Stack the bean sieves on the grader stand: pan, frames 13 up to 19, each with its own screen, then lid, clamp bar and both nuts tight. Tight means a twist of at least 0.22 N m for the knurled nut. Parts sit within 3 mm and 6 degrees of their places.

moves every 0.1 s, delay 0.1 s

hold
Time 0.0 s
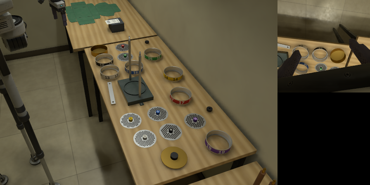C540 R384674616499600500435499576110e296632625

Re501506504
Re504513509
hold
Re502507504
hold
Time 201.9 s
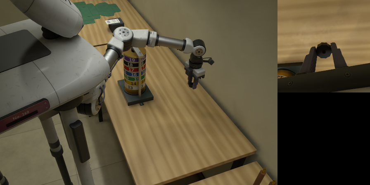C540 R571719520500600502548502412032e481646517

R482478503499480501500
R483479503500480500500e482488501
R483481503500480500500e482495503
R483482503500479500500e483497503
R485483503500479500500e485501504
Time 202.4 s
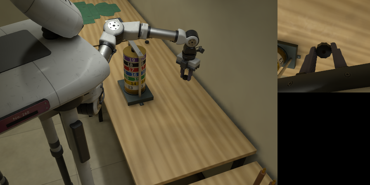C540 R561707521500600502576501435032e471639518

R486484502500480500500e486500503
R486486502500480501500e487496501
R486487503500480501500e488498501
R485486503500480500500e486502503
R483484503500480500500e483499502
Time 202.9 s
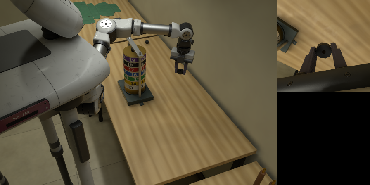C540 R554699523499600502595501467032e463638519

R478481504500480500500e479494500
R475479505500480500500e477498501
R475480505500480500500e477498500
R477482505499480500500e480493498
R480485504500480500500e482489496
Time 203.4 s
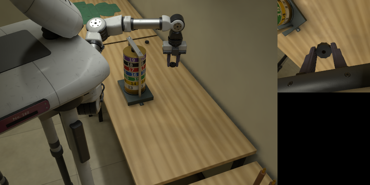C540 R543690525500600502600500503032e452637520

R483487503500480500500
R484489503500480501500e486494497
R483490504500479501500e485503500
R482491505500479500500e485504500
R481490505500480500500
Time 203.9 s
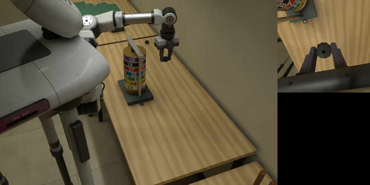C540 R533683527499600502592500539032e444634519

R480490504500480500500
R480490504500480500500
R478490506500480500500
R477489506499480500500
R475489506499480500500e480503497
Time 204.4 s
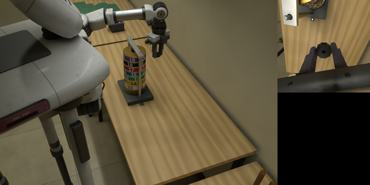C540 R523678530499600502572499569032e434631516

R474489506500480501500e480508499
R473490507500481501500
R475490507500482500500
R480492505500486500500
R487495503500491500500
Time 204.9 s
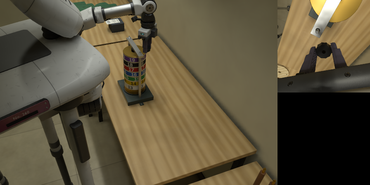C540 R510673533499600501544500590032e424631513

R494498501
hold
hold
hold
R499500501
R497501502
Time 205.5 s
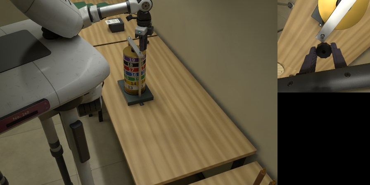C540 R507672534499600501537500593032e421630512

R495502502
R495502502
R495502502
R495502502
R495503502
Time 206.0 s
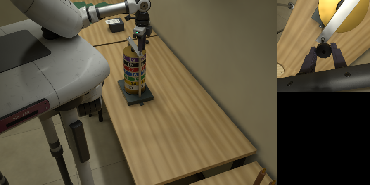C540 R504672535499600501537500593032e419630511

R496504501
R496505501
R498505501
R499506500
R500506500
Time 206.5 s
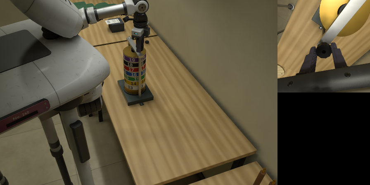C540 R502674536499600501537500593032e417631511

R500506500
R500505500
R500506500
R500506500
R500506500
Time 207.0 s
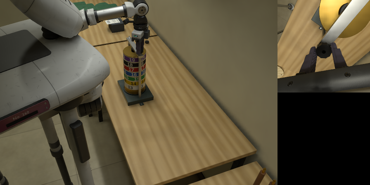C540 R502677536499600501537500593032e417632511

R500506500
R500508500
R500500500
hold
hold
